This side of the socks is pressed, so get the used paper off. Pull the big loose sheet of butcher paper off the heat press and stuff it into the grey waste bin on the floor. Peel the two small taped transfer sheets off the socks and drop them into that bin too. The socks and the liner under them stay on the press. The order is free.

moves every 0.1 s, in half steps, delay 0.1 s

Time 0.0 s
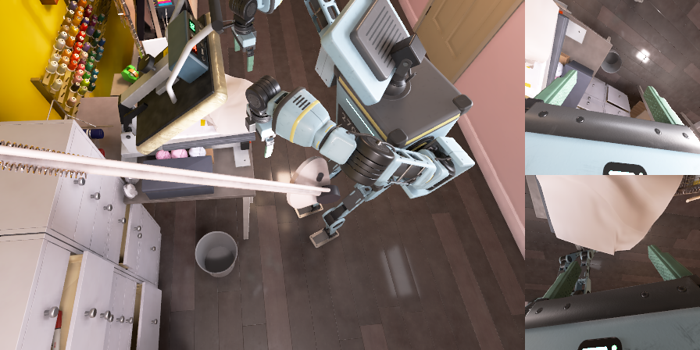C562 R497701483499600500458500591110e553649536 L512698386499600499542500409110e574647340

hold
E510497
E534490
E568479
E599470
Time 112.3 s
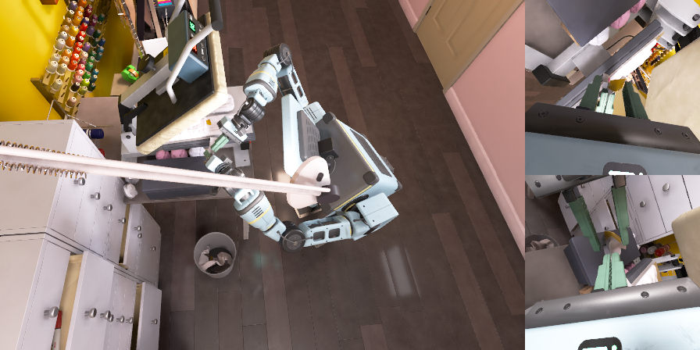C562 R469744407430553452436424509001e533717507 L466747402455548575436424510036e543768329

hold
L500500500
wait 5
L500498500
hold
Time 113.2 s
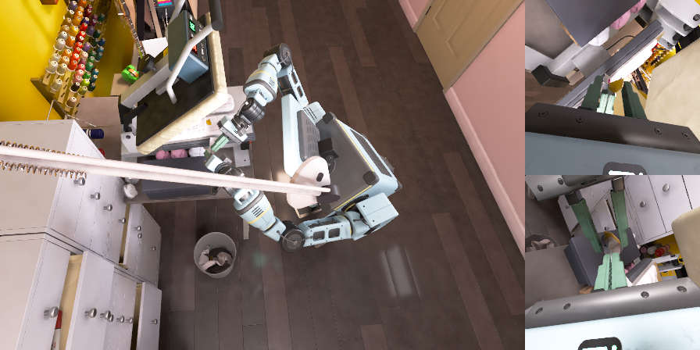C562 R470744407430553452436424509001e533717507 L466747402455548575436424510033e543768329

hold
L500500500500500500484
hold
hold
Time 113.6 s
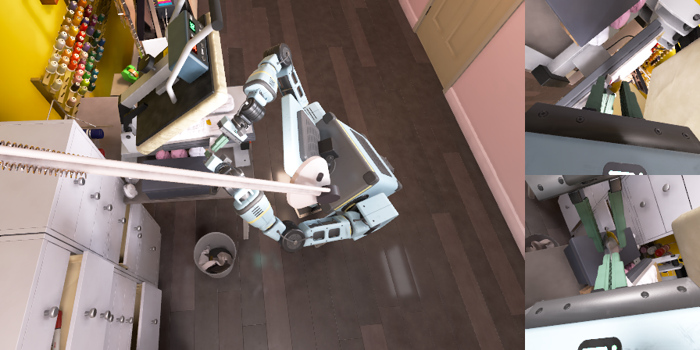C562 R470744407430553452436424509001e533717507 L466747402455548575436424510018e543768329

hold
L500502500500500500491
L500502500500500500492
L500500500500500500495
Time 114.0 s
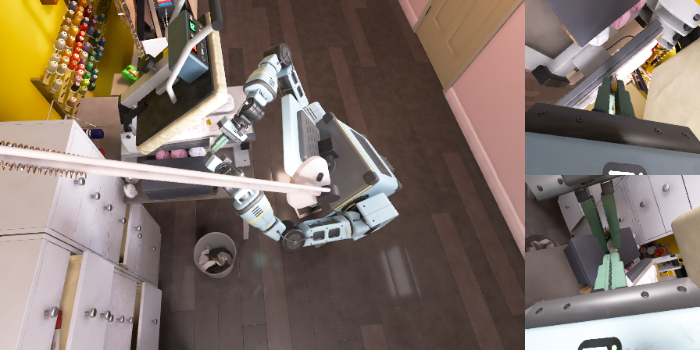C562 R469744407430553452436424510001e533717507 L466747402455548575435424510009e543768329

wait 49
L498500502
hold
hold
R502500498502500500518
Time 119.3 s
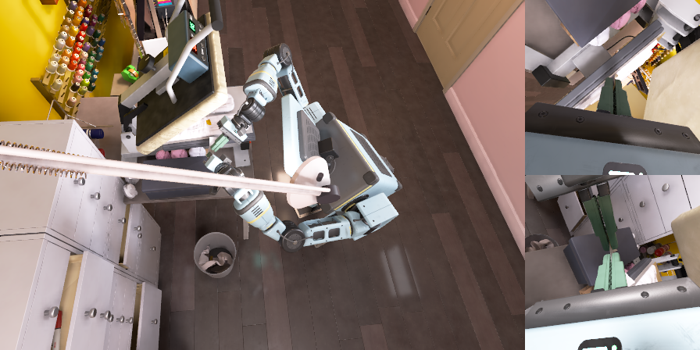C562 R469744407430553452436424510001e533717507 L466747402455548575435424510002e543768329

hold
hold
R500500502
R500500502500500500519
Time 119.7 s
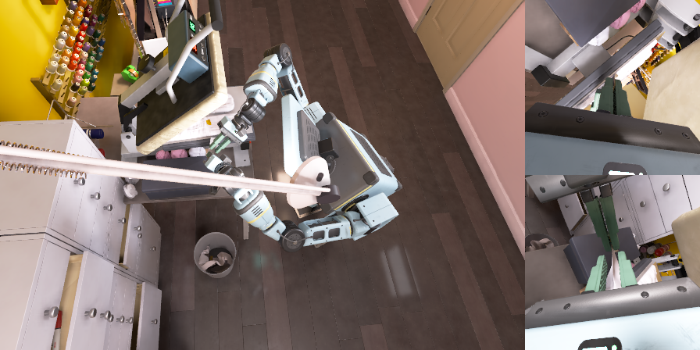C562 R470744407430553452436424509019e533717506 L466747403455548575436424510002e543768329

hold
R502498502500500500516
R502496502
R504496502
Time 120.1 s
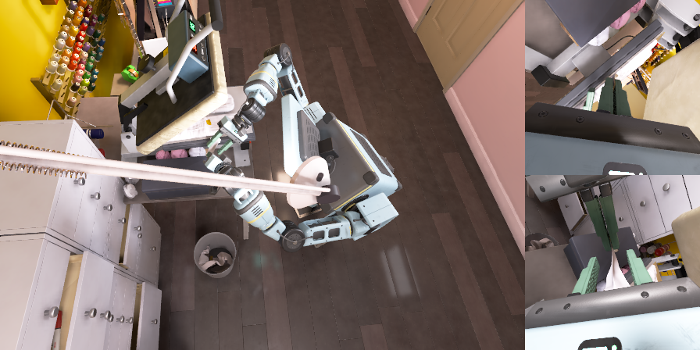C562 R470744407430553452436424509050e533717507 L466747402455548575436424510002e543768329

R512492506 L502498498
R522484512 L502498496
R526478518498502498500 L504494486
R526476522494506496495 L506490470
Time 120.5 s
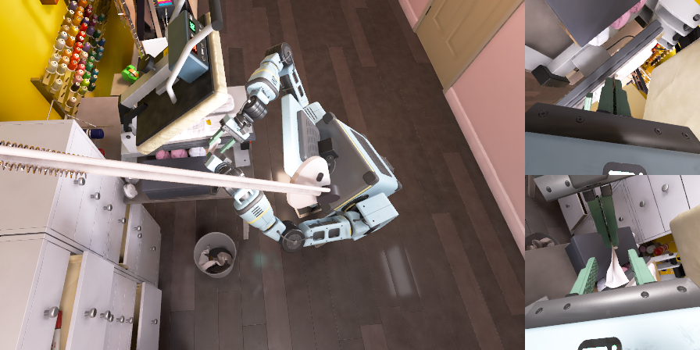C562 R473741409430553452436424509050e536718509 L466747402455548575435424510002e544768328

R514482528490514490500 L510492448498500502500
R500490534484524484496 L512500428492502504500
R488498536480530480500 L510520412482506508500
R480502538478534478500 L508542400470510512500
